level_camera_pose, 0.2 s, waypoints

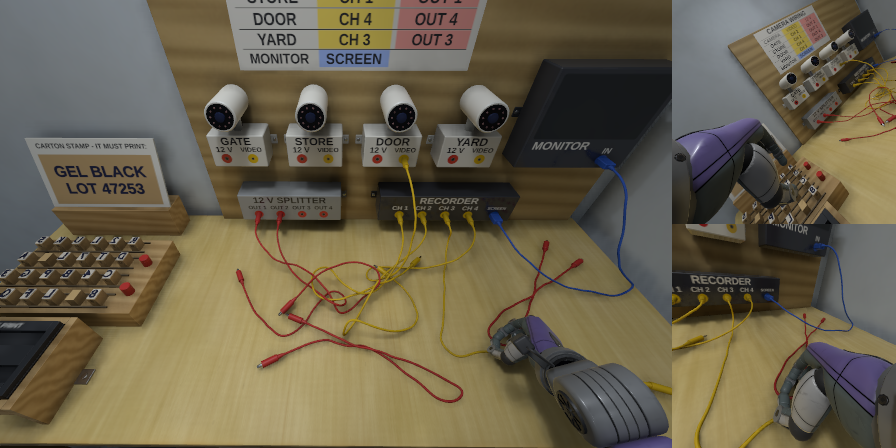R 295 517 241, -32 89 32, 71 0 71, 0, tips 18 37 107, 19 50 108, 7 44 67, -10 40 59. L -460 292 203, 14 93 35, -35 38 -86, 17, tips 15 -24 124, 16 -69 125, 6 -43 74, -10 -40 66. Base. Head 0 43. Camera 514, 0 68 74, 100 0 0
R574629310468589532571500571000t500500500i500500500m500500500r500500500 L385573301514593535465538414017t500500500i500500500m500500500r500500500 B500500500 E500500

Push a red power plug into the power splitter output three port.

R574630310468589532571500571000t501513493i503488492m500500497r500501498 Lm499500500
